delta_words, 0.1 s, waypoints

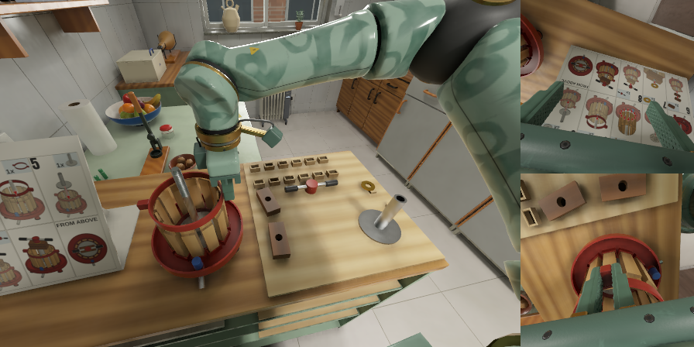R -65 294 261, -1 100 0, 19 0 -98, 14. L -421 176 103, -5 99 16, -96 0 -27, 110. Base. Head -16 43. Camera 1318, 0 69 73, 100 0 0

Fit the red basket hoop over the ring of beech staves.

R down 10 tipaway 0 close 13 L right 0 tipnear 1 B500500500 E501500
